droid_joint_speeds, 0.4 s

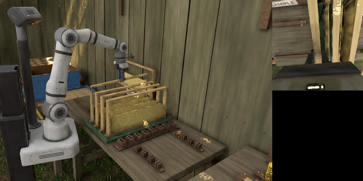R joints -22 8 100 0 69 6, 495 179 279, 5 2 -100, 28 -96 0, 22. Torso joints 400. Base. Camera 65 -1247 748, 33 88 -34, 94 -34 3

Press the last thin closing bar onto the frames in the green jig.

[0.00, 0.01, 0.07, 0.00, -0.08, 0.00, 1.00, 0.000, 0.000, 0.000, 0.000]
